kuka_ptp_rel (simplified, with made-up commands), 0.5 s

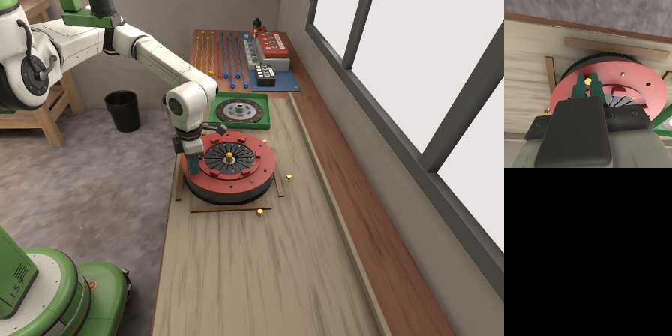R joints -93 86 111 124 -75 -75 123, 595 170 113, 0 0 -100, -40 92 0, 13. Torso joints 545. Base. Camera 734 -451 696, 4 73 -68, 100 0 6

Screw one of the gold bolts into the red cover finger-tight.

PTP_REL {A1 0.18, A2 -0.05, A3 -0.04, A4 -0.21, A5 -0.44, A6 -0.16, A7 29.44}
GRIP(28.0)
